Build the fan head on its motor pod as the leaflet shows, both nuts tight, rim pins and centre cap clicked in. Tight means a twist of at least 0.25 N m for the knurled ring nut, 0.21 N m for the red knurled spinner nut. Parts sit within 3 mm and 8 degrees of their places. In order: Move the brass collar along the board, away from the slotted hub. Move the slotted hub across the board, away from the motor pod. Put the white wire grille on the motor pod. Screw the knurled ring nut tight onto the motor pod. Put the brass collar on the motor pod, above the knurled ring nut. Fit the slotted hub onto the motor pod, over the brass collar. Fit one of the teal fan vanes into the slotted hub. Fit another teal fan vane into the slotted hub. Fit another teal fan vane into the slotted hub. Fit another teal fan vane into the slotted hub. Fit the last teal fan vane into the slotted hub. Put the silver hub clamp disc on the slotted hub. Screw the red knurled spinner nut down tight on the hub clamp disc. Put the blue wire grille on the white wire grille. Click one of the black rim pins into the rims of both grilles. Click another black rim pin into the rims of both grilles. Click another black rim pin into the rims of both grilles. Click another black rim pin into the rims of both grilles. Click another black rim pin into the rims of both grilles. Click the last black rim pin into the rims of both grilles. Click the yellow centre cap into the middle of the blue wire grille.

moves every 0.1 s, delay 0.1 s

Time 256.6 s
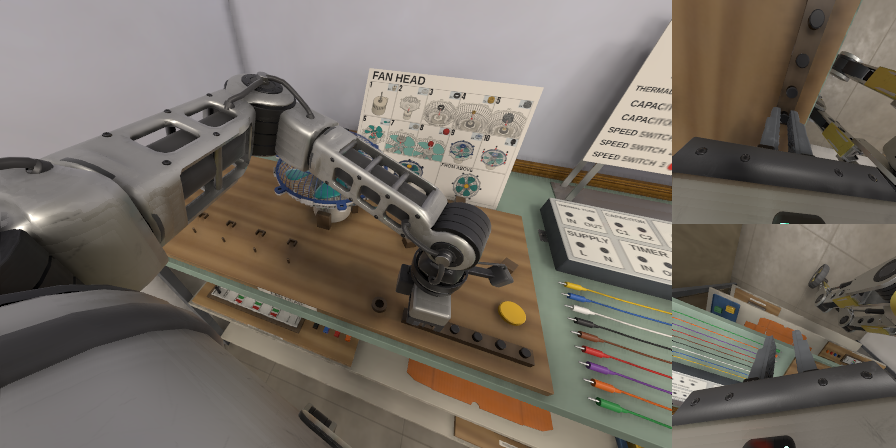C547 R600556218501600500404501471025e600525150 L535609298500600500470500405012e475536334 E532547

L499479506
L498477519
L497476534500501500500
L495475545500502500500
L494473551500502501500
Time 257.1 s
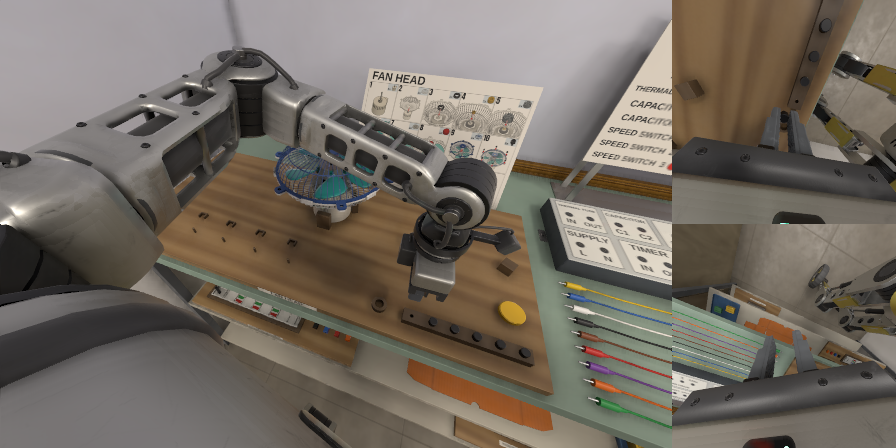C547 R600556218501600500404501471025e600525150 L534596308501600500469500405012e467528337 E532547

L495472554500502501500
L495472554500502500500
L495472554
L495472553501502500500
L495473552
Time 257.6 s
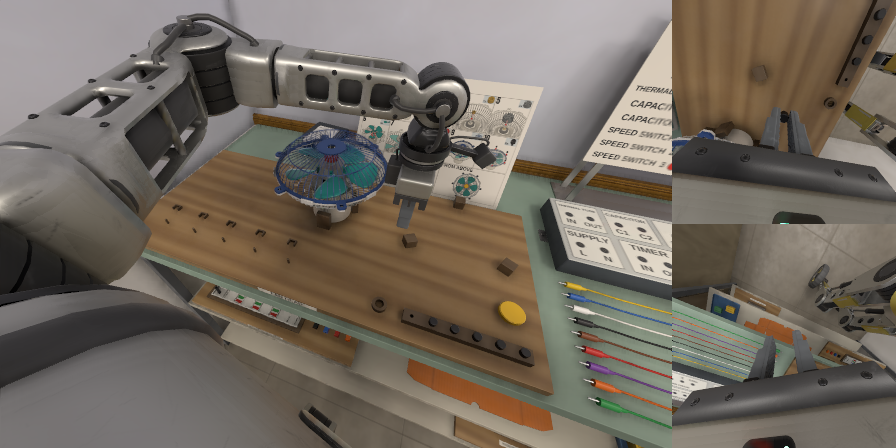C547 R600556218501600500404501471025e600525150 L532583334500600500466500406012e460523337 E532547

L495475549500502500500
L496486538
L498498524
L499503511
L500502503
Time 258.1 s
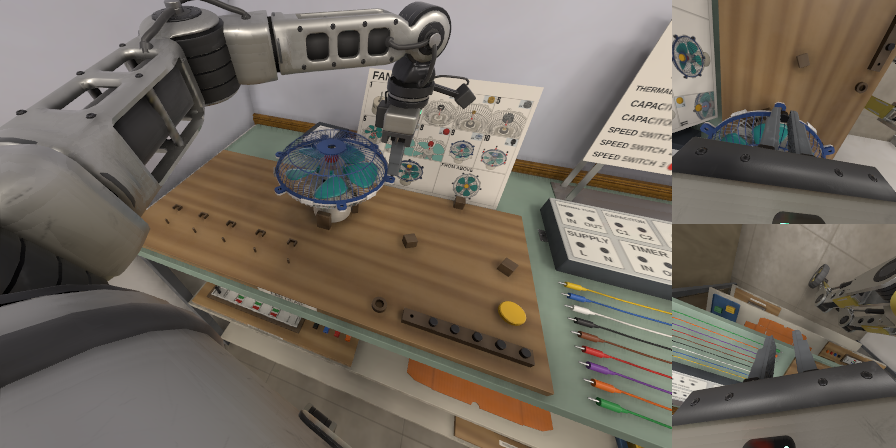C547 R600556218501600500404501471025e600525150 L530573356500600499463499407012e460521337 E532547

hold
hold
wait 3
L500502499
L501504499
L500506500
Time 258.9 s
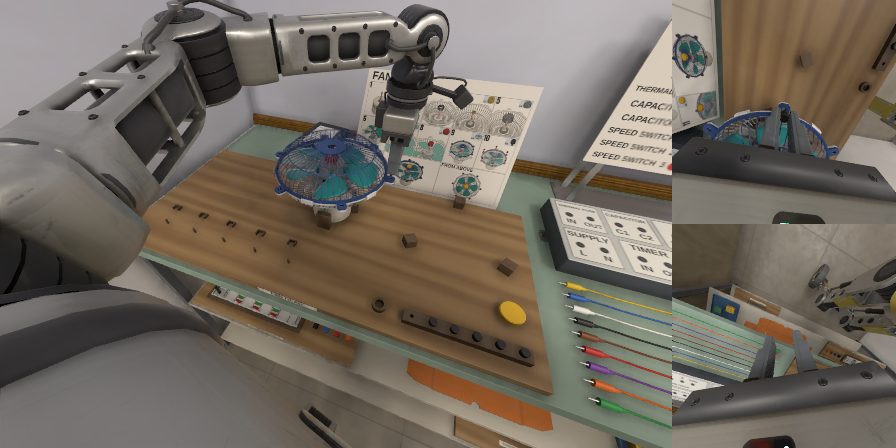C547 R600556218501600500404501471025e600525150 L530574357500600500463500407012e460521337 E532547

L500506500
L500506500
L500507499500501500500
L501508499
L502510499
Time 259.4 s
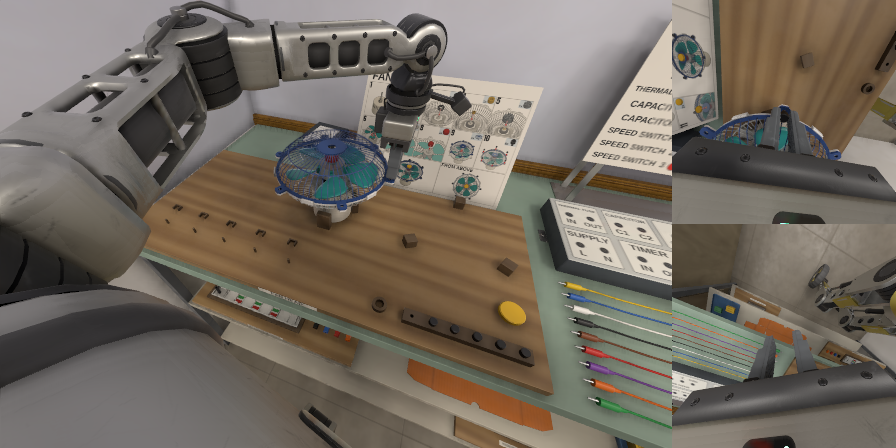C547 R600556218501600500404501471025e600525150 L530576357501600501463501407012e460522337 E532547

L502511498
L502510498
L501511498
L500512498
L500512498
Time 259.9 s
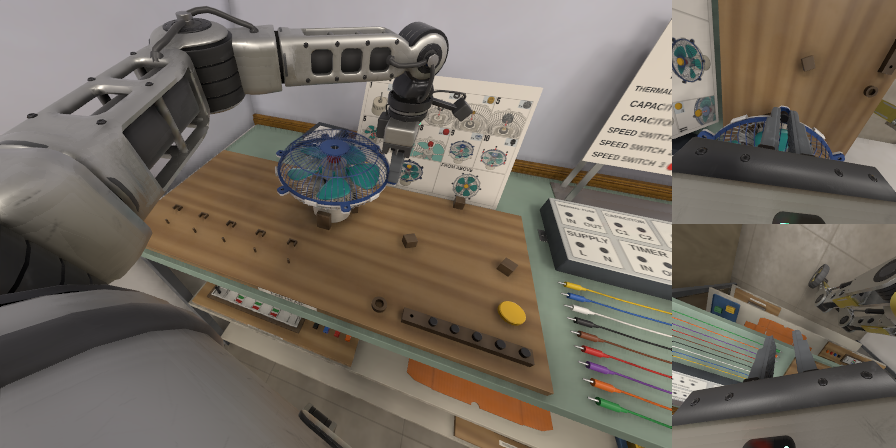C547 R600556218501600500404501471025e600525150 L531578357501600501463501407012e461523337 E532547

L500509498499500501500
L499506498
L498502498
L497499499
R500500500 L496497500
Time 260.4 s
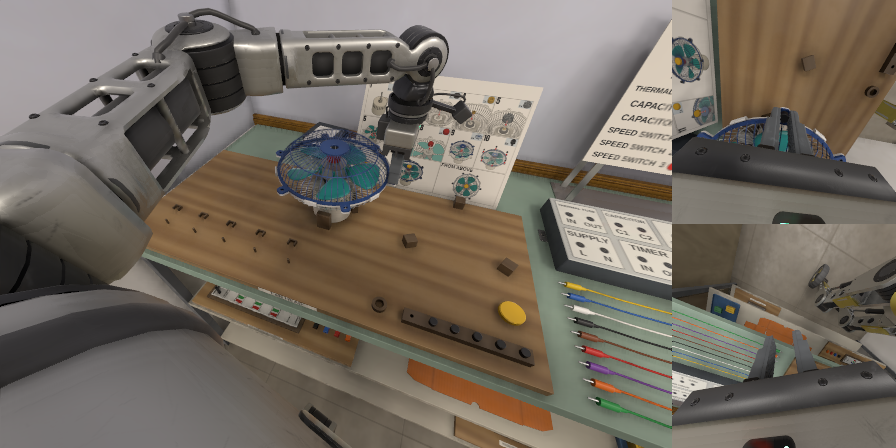C547 R600556218501600500404501471025e600525150 L531579357500600501463501407012e461523337 E532547

L498497500
L500498499
hold
hold
L500498499500500500510
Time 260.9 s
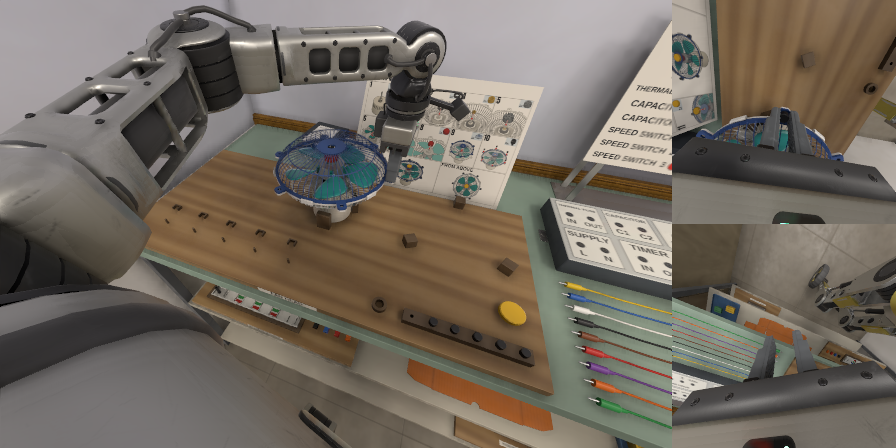C547 R600556218501600500404501471025e600525149 L530578357500600500463500407013e460523337 E532547

L500498499500500500507
hold
hold
L500493500
L500480498e499487498
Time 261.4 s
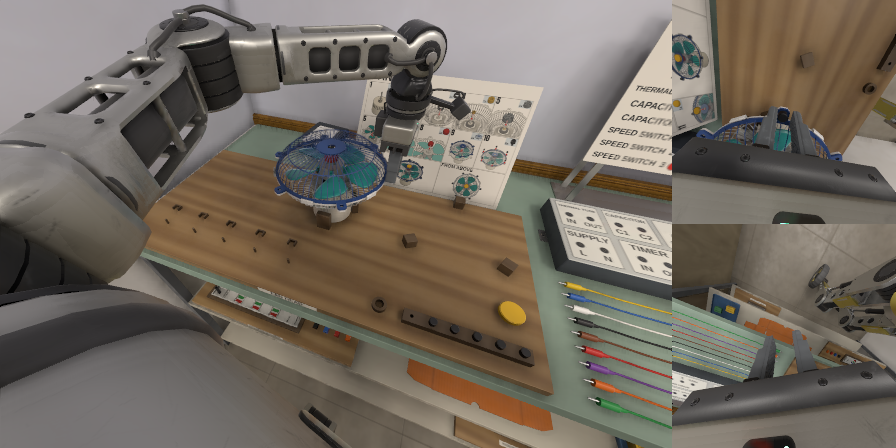C547 R600556218501600500404501471025e600525149 L530577357500600500463500407020e460523337 E532547

L503481487
L507498468
L510516454500499500500
L511527449
L511531447499499500509
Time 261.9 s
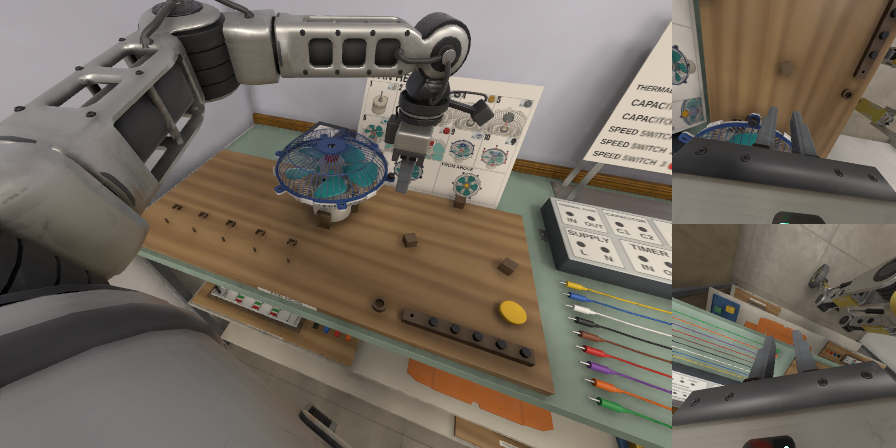C547 R600556218501600500404501471025e600525150 L533576342500600501464501407020e460519337 E532547

L511532446
L511532446
L511532447500499500500
L511531448
L511530448
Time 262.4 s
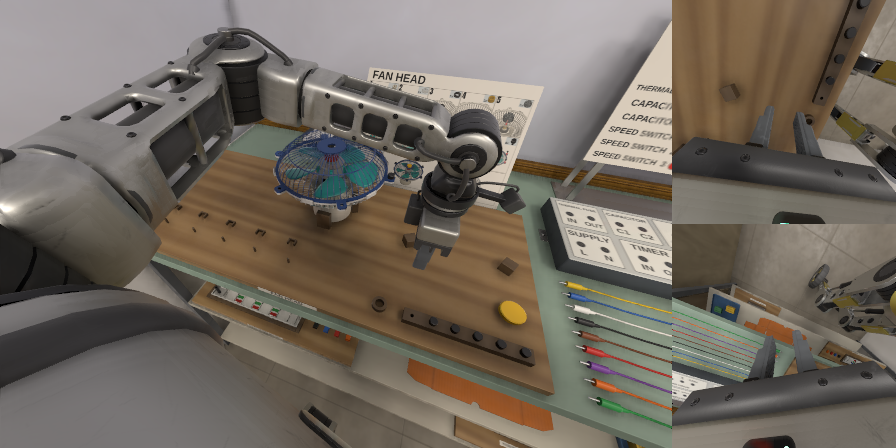C547 R600556218501600500404501471025e600525150 L538593313500600501465500406029e470526336 E532547

L509526455
L507520466
L504512479
L502505491
L501501498
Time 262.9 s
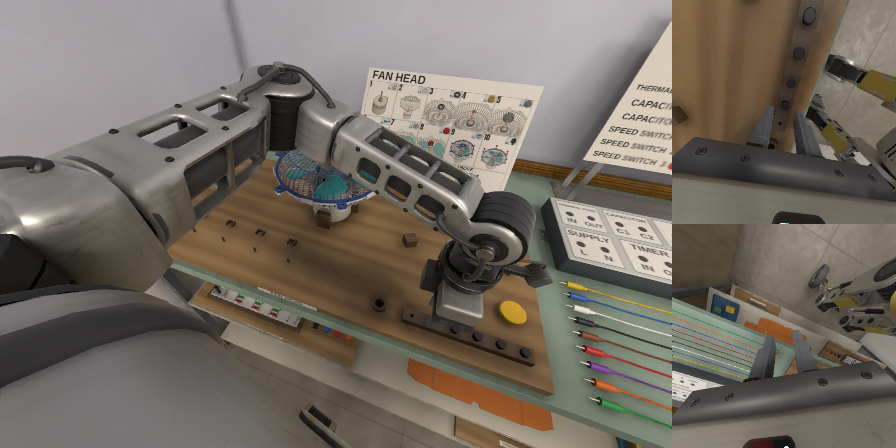C547 R600556218501600500404501471025e600525150 L542604295500600500465500406029e482533332 E532547

hold
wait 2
L500506501500499499500
L501512501500498499500
L501514501
L500512500
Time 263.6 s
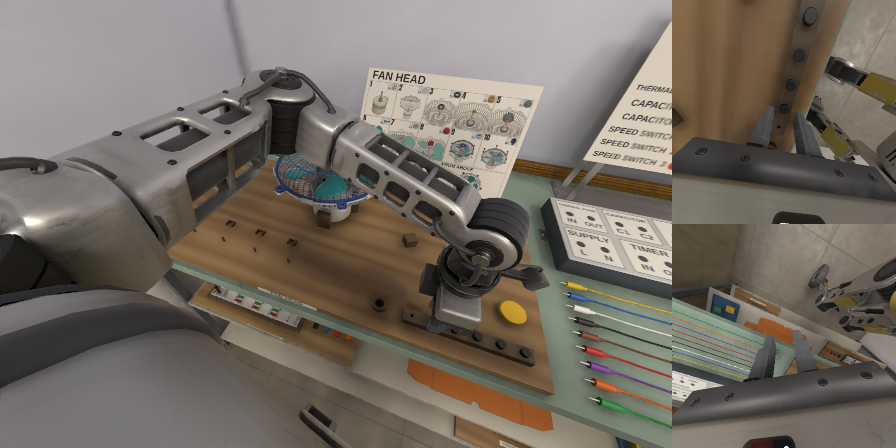C547 R600556218501600500404501471025e600525150 L542606295501600500467500406029e483535332 E532547

L500507500
hold
hold
L500500500500500500471
hold
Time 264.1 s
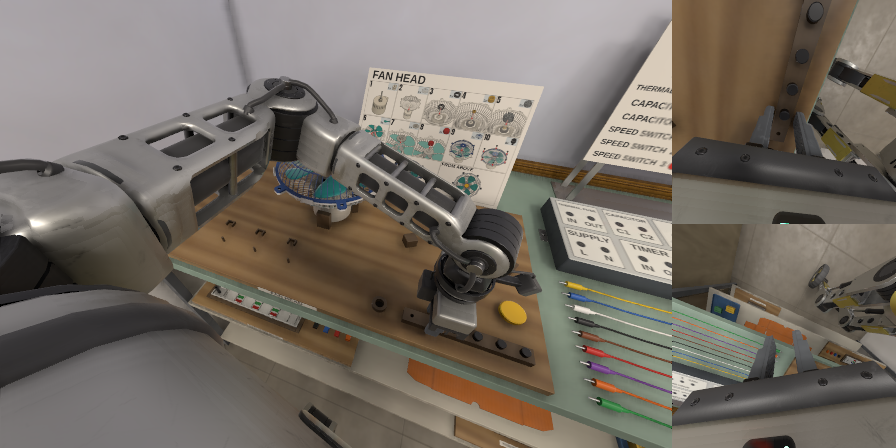C547 R600556218501600500404501471025e600525150 L543610295501600500467500406017e483537332 E532547

hold
hold
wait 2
L500493500
L500486500
L500477500
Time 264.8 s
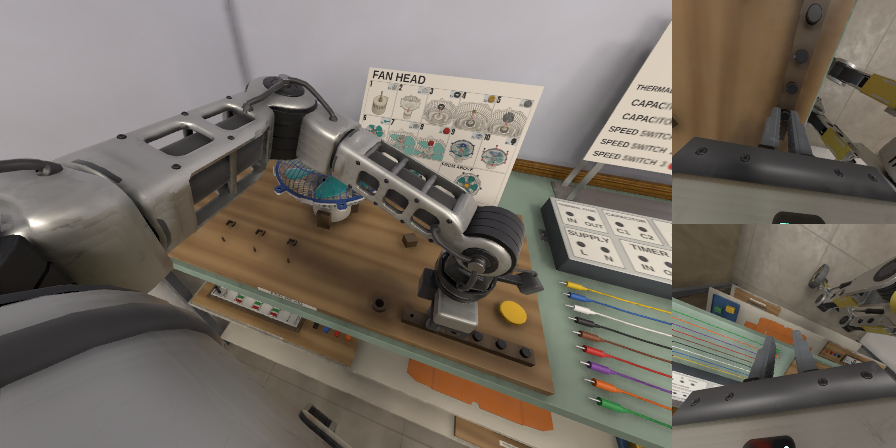C547 R600556218501600500404501471025e600525150 L543607295501600500467500406012e483535332 E532547

L500469500e498480502
L500462500e498476501
L500457500
L499455500
L499454501
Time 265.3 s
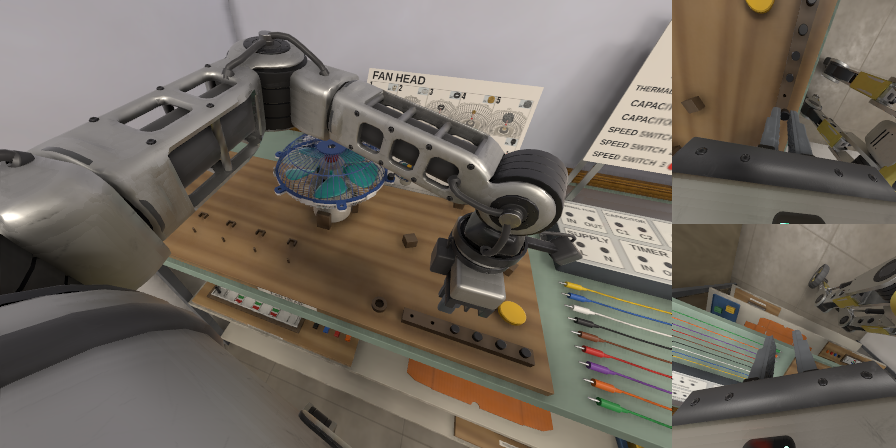C547 R600556218501600500404501471025e600525150 L543589295501600500467501406012e481526333 E532547

L496455504
L492457509
L483462520
L473469530
L465480539499501501500
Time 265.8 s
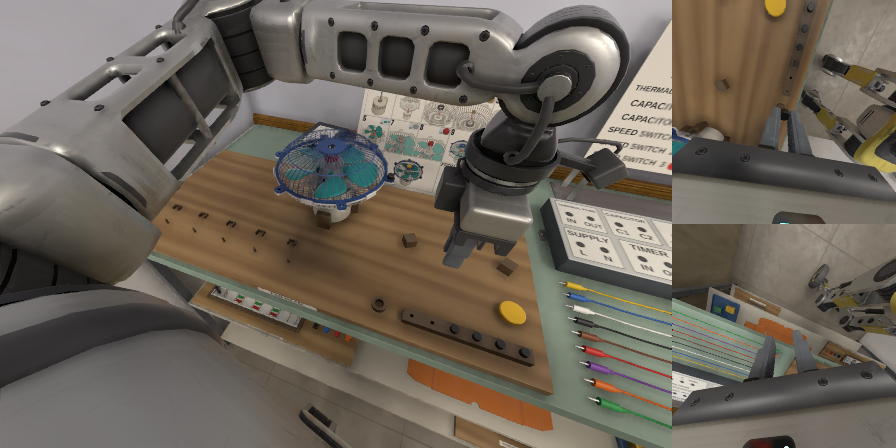C547 R600556218501600500404501471025e600525150 L537566301501600500467501406012e474515334 E532547

L460490545
L458495548
L457496549e447505499
L457496548501501500500e450504495
L457496548e455505492
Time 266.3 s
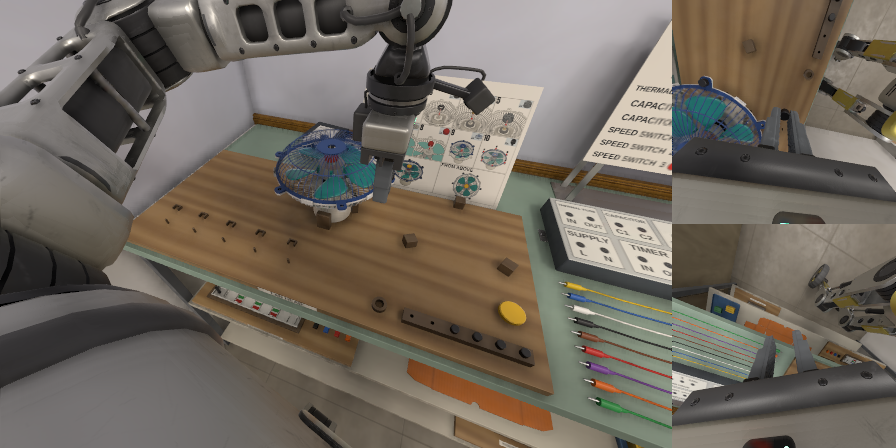C547 R600556218501600500404501471025e600525149 L515561326501600499466499406012e447517336 E532547

L457496548e462507491
L458496549e466506490
L458496548e472504490
L458496548500501501500e478502491
L458496548
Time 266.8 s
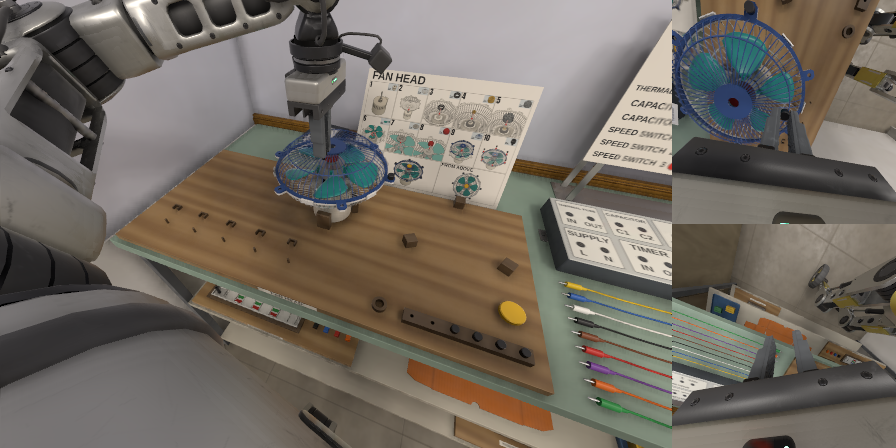C547 R600556218501600500404501471025e600525150 L493559352501600499465500406012e426519331 E532547

L458497548
L458501547
L461507545501501500500
L470520535
L480532523
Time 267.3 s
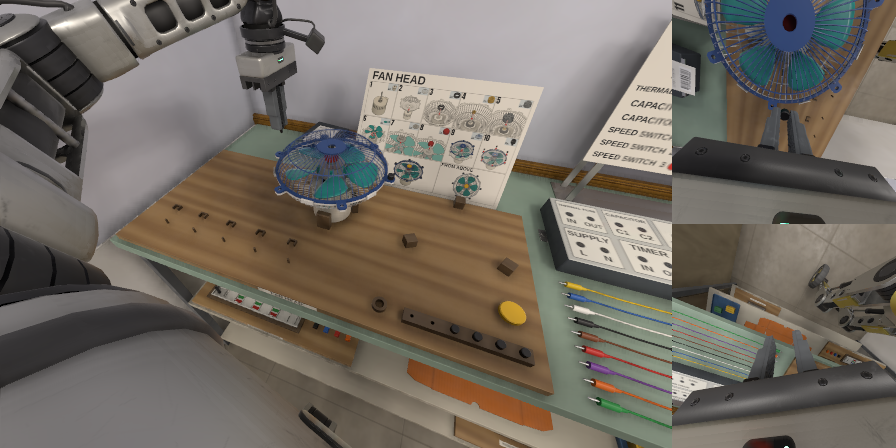C547 R600556218501600500404501471025e600525150 L470562378501600499464499407012e420522328 E532547

L490535512
L497530505
L501517501
L501506500
hold
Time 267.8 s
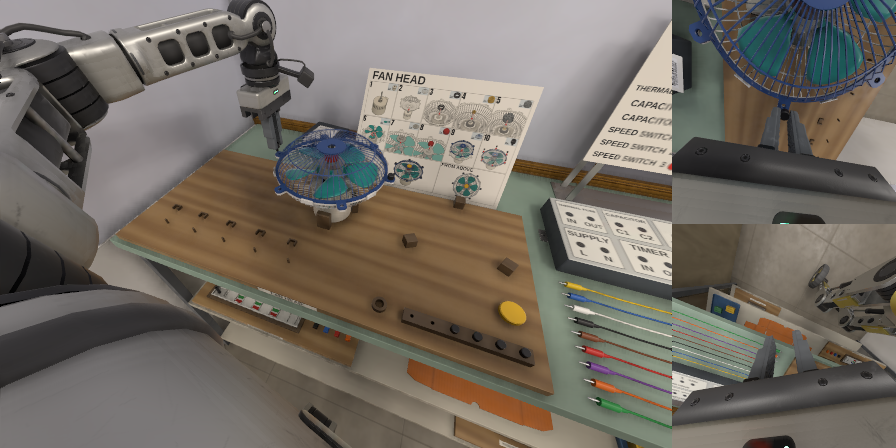C547 R600556218501600500404501471025e600525150 L467574381500600500463500407012e419526328 E532547

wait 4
L502501500
L503502501
L502504501
L501506500
L500507500
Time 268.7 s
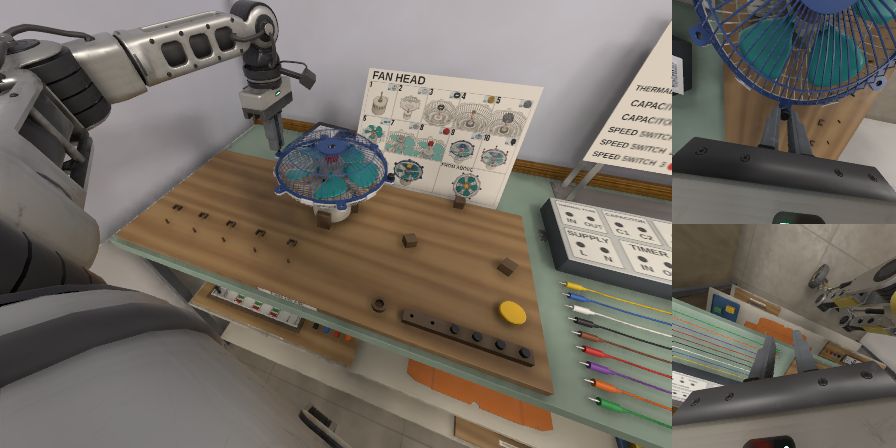C547 R600556218501600500404501471025e600525150 L468575381500600500464500407012e419526329 E532547

L500507500
L499507501
L498508501
L498509501
L497511501
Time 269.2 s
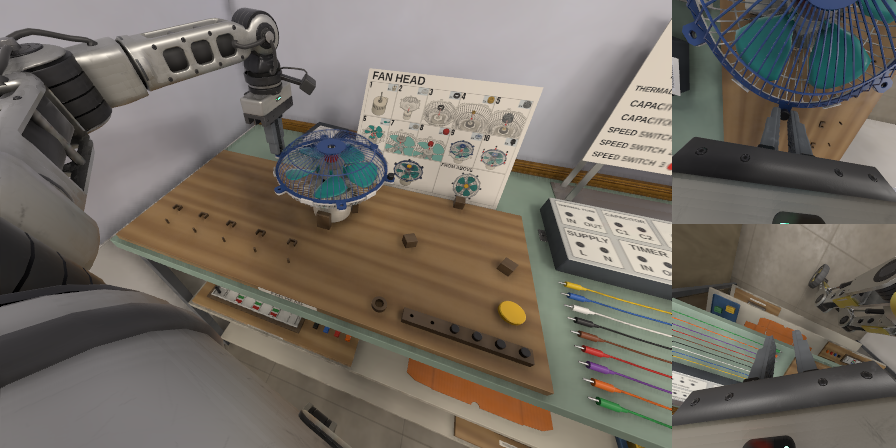C547 R600556218501600500404501471025e600525150 L468577382501600500464500407012e419527329 E532547

L497512501
L497513501
L497511501
hold
L498508501
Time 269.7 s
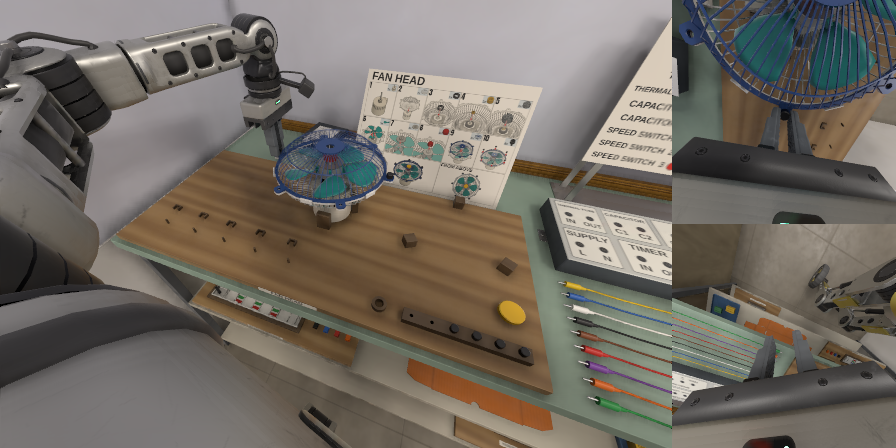C547 R600557218501600500404501471025e600525150 L467579382502600500464501407012e418528329 E532547

L499504500
L501501500
L502498499
L502497499
hold
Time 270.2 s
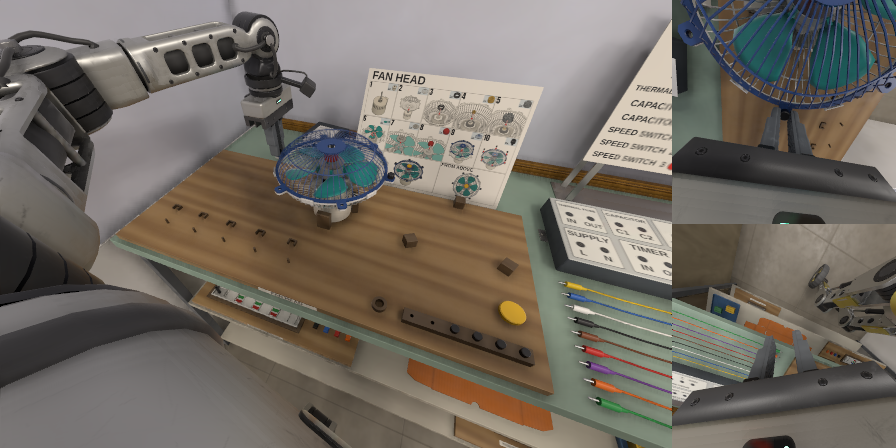C547 R600556218501600500404501471025e600525150 L468578381501600500463500407012e419527329 E532547

hold
hold
L500498500500500500510
L500498500500500500507
L500498500
hold
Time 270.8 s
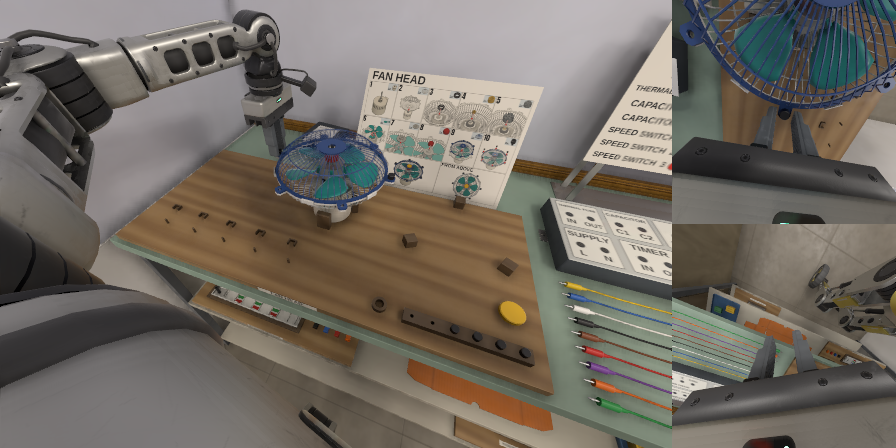C547 R600556218501600500404501471025e600525150 L468578381500600500464500407019e419527328 E532547

L500494500
L500481500
L501468499500499500500
L503461497500498500500e504485501
L509461491500494500500
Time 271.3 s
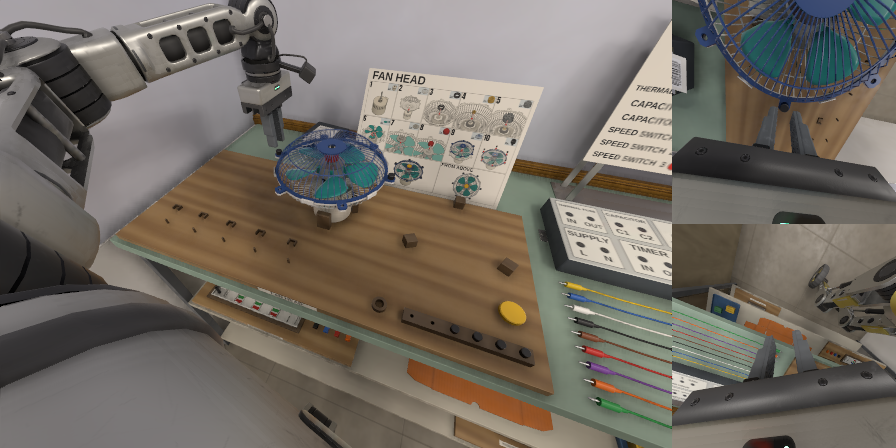C547 R600556218501600500404501471025e600525150 L468570381500600500464500407019e420525329 E532547

L517466482500489500500
L527478471500483500503
L536491462500477500500
L541502457500473500500
L543508456499472500500
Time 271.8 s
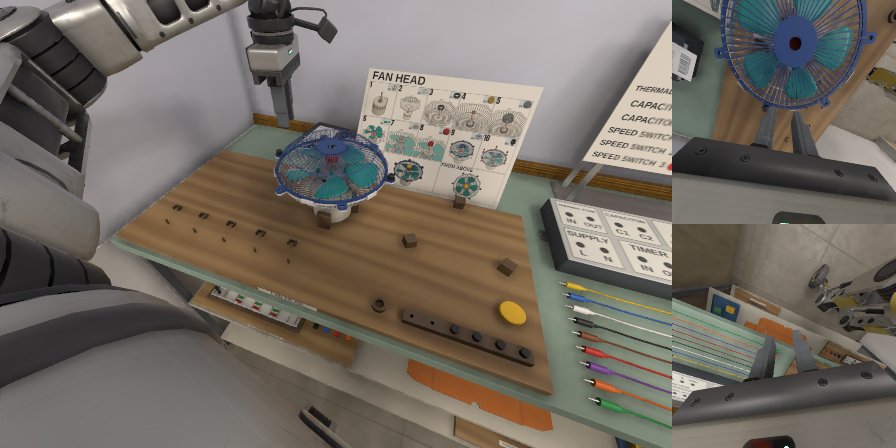C547 R600556218501600500404501471025e600525150 L479556369500600500488500401022e422520329 E532547

L542510456499472500500e518494507
L542510456499473500500
L542509455500473500500
L542510455500472500500
L542510456499472499500
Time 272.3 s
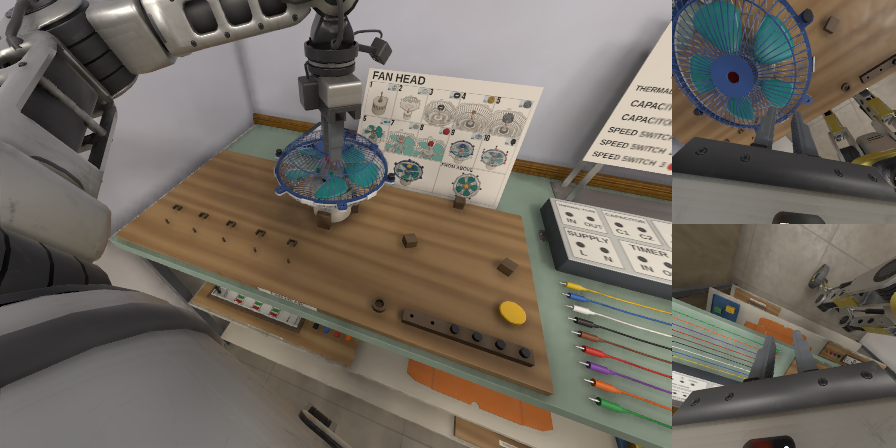C547 R600556218501600500404501471025e600525150 L502560345499600500538501407022e432518333 E532547

L542510456499472499500
L542509456500472499500
L542509456500472500500e547491502
L542509456500472500500
L542509456500472500500
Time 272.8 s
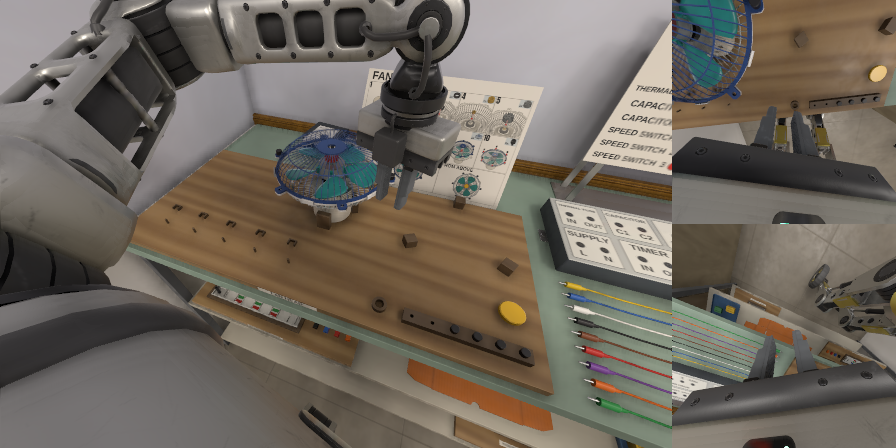C547 R600556218501600500404501471025e600525150 L524565321500600500578500438022e454515336 E532547

L542511456499472499500
L541514457499473499500
L536520462500476500500
L529528470500481500500
L520536479500486499500
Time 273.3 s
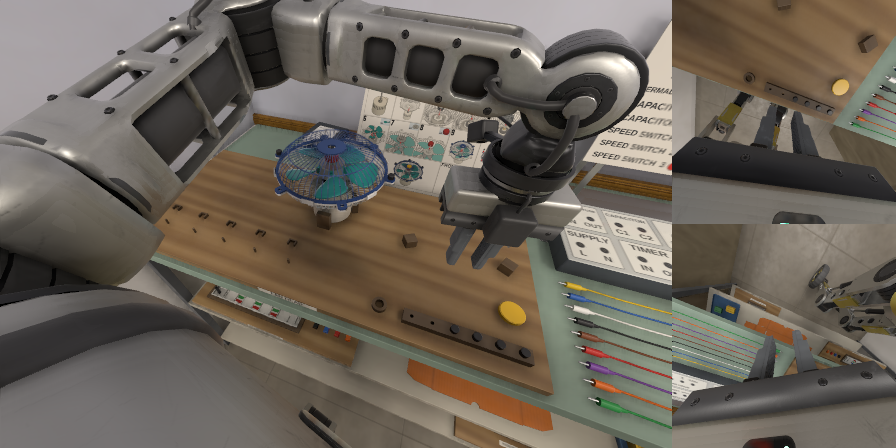C547 R600556218501600500404501471025e600525150 L545573299499600500598501482022e482514331 E532547

L511540488500492499500
L505542495500496499500
L502543499
L500540500
L500534500
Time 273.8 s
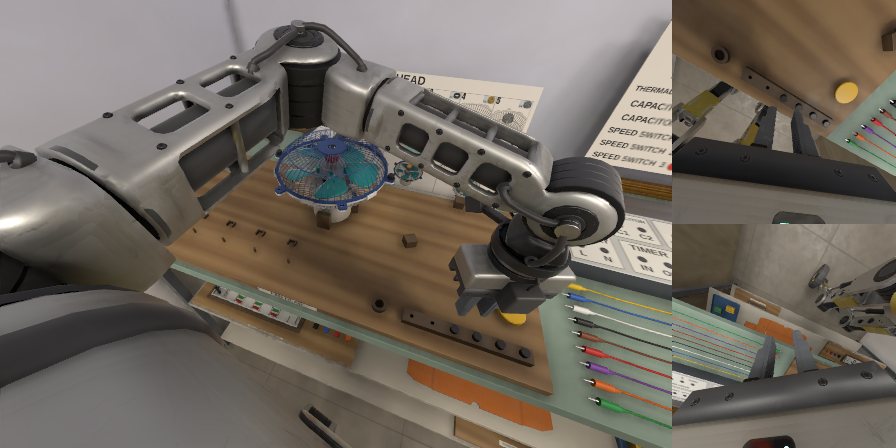C547 R600556218501600500404501471025e600525150 L552594292500600500600500497022e491525328 E532547

L500523500
L500510500
hold
hold
hold
hold
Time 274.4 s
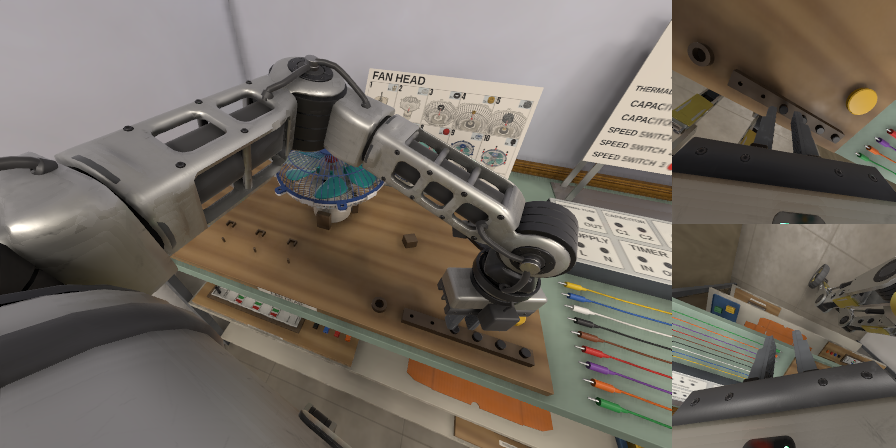C547 R600556218501600500404501471025e600525150 L552604292500600500600500497022e492530328 E532547

L500506500
L500512500
L500514500e502503499
L500512500e503503498
L500507500
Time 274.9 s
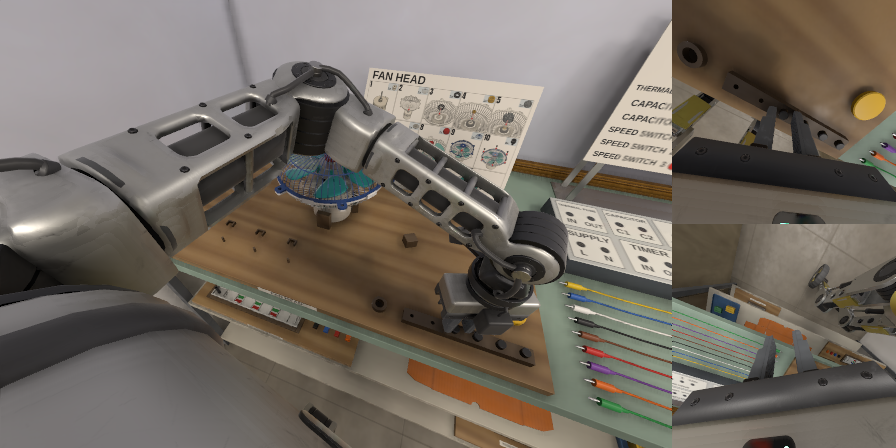C547 R600556218501600500404501470025e600525150 L552608292500600500600500497022e492531328 E532547

hold
hold
L500500500500501500478
hold
hold
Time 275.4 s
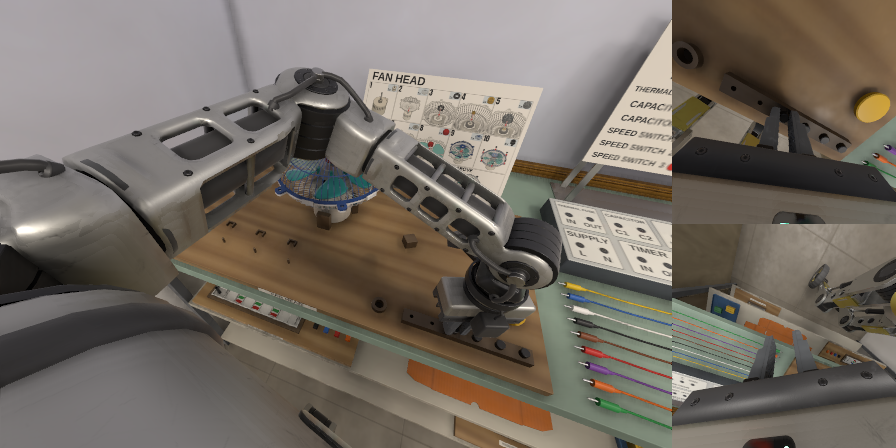C547 R600557218501600500404501471025e600525149 L552610292500600500600500496013e493533327 E532547

hold
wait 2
L500494500
L500486500
L500477500
L500470500
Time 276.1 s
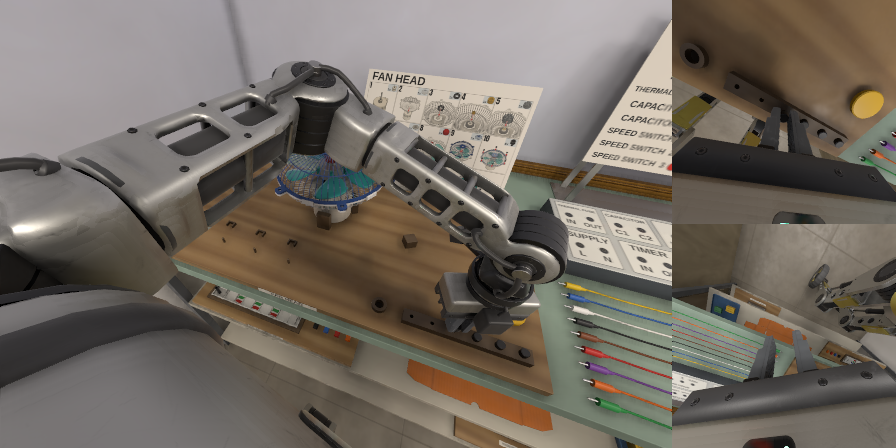C547 R600557218501600500404501471025e600525149 L552606292500600500600500496012e492531328 E532547

L500463501
L499458501
L498457504
L496458508500499501500
L491460518
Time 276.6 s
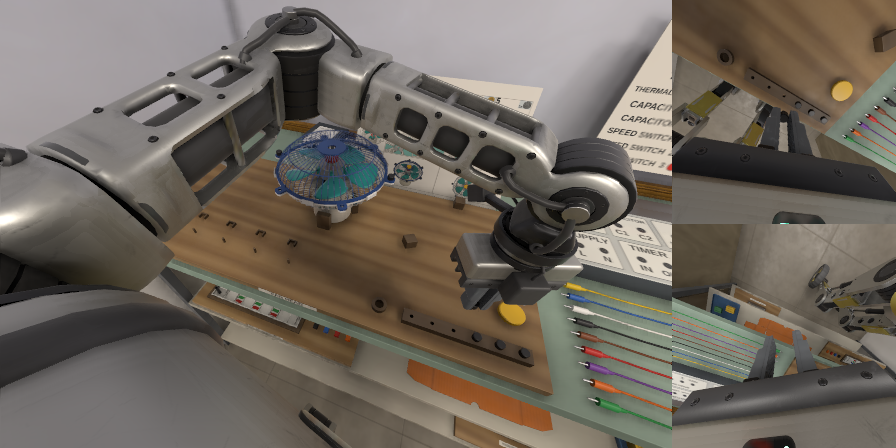C547 R600557218501600500404501471025e600525149 L551585293500600500600500496012e489521329 E532547

L485464529499499500500
L478472540499498500500
L474480549500497500500
L472485553501497500500
L472487554500497500500
